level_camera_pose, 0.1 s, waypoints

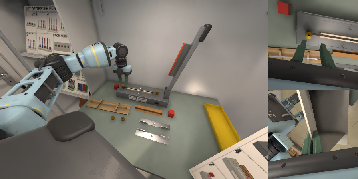R 398 202 -73, -47 87 -16, 82 50 28, 3. L -73 354 521, 2 100 0, 94 -2 -35, 34. Base. Head 37 39. Camera 484, 0 63 78, 100 0 0
R599550232453587484582550528003 L482588380502600500594498465034 B500500500 E500500

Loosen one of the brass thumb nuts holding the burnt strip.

R599551232453587483582550529000 L480588384501600501589499454034 E495497
